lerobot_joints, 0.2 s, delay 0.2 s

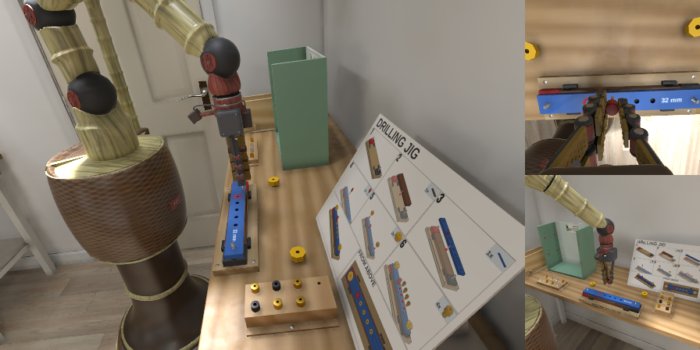R joints 14 -13 64 80 0 48 -31, 509 -115 136, 0 -1 -100, 30 -95 1, 15. Torso joints 265. Base. Camera 777 -727 488, -29 83 -47, 96 26 -12
{"j1.pos": 13.5, "j2.pos": -12.7, "j3.pos": 64.4, "j4.pos": 80.1, "j5.pos": -0.4, "j6.pos": 47.8, "j7.pos": -30.7, "grip.pos": 12, "t1.pos": 265.2, "forward.pos": 0.0, "left.pos": 0.0, "turn_left.pos": 0.0}

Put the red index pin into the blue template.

{"j1.pos": 9.9, "j2.pos": -16.9, "j3.pos": 67.1, "j4.pos": 86.3, "j5.pos": 0.1, "j6.pos": 43.9, "j7.pos": -27.4, "grip.pos": 7, "t1.pos": 265.2, "forward.pos": -0.1, "left.pos": 0.1, "turn_left.pos": 0.0}
